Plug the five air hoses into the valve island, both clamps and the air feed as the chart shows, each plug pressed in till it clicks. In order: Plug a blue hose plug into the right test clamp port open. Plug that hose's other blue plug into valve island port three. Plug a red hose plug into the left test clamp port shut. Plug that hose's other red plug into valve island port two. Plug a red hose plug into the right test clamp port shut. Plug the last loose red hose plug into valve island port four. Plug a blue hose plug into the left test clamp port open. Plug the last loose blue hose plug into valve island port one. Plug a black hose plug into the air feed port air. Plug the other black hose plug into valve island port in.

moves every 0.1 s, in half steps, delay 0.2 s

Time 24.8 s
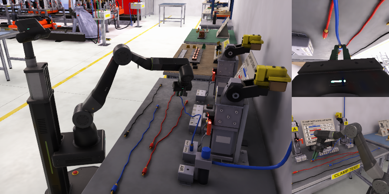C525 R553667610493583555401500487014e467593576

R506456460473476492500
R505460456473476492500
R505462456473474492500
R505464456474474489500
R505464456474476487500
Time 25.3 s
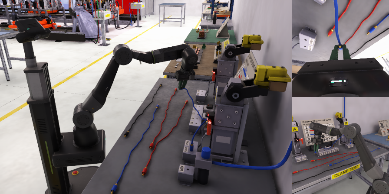C525 R555653600489595529407500464014e467593579

R505462456474476487500
R505464456476474486500
R507464455477474483500
R507464455477476483500
R507468455477476483500
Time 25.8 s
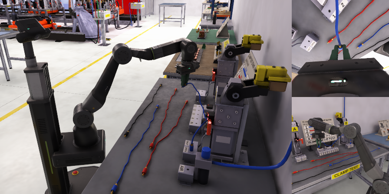C525 R557643588497600504418500443014e466593580

R509474454478476480500
R509478454479474479500
R509484454481474478500
R511488453483476477500
R512494452482476476500
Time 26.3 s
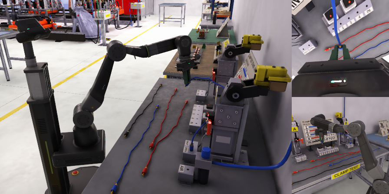C525 R559636575517598486435500424014e459588579

R515504453484476475500
R517516452486476474500
R519528451486478474500
R522540449487478473500
R524550448490476474500
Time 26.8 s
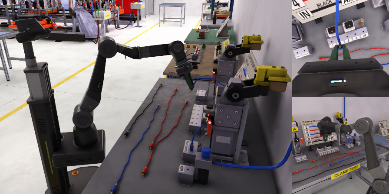C525 R564637562543588478454500411014e448582574

R523556451490478474500
R520558457491482475500
R513556470495486482500
R505552481499492489500
R502540492
